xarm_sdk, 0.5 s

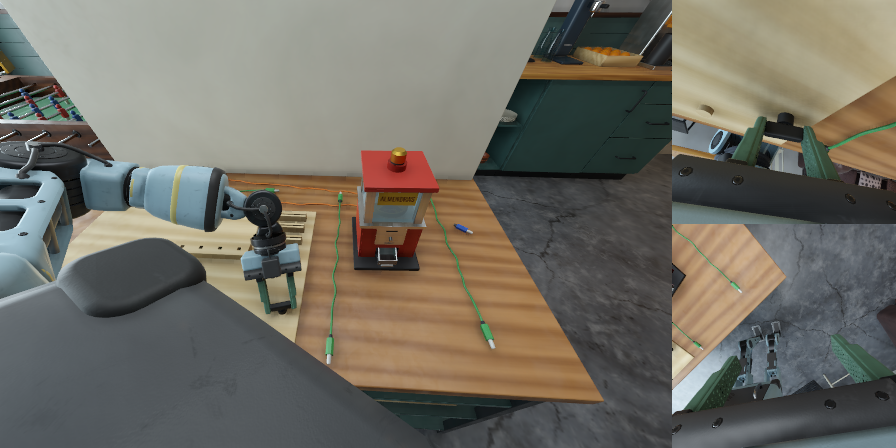R 378 -281 405, -1 1 -100, 0 -100 -1, 110. L 300 273 32, -41 -40 -82, 70 -71 0, 43. Base. Head 32 45. Camera 154 43 521, 60 37 -71, 53 -85 0
right.set_servo_cartesian([378.4, -280.6, 405.4, -179.6, 0.5, 0.2])
right.set_gripper_position(850)
left.set_servo_cartesian([299.9, 273.3, 31.7, 179.9, 35.1, 44.4])
left.set_gripper_position(331)
base.move(0.0, 0.0, 0.0)
head.move(32.1, 45.2)

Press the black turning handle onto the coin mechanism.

left.set_servo_cartesian([329.1, 248.9, 50.3, 180.1, 22.1, 42.7])
left.set_gripper_position(256)
base.move(0.1, -0.1, 0.0)
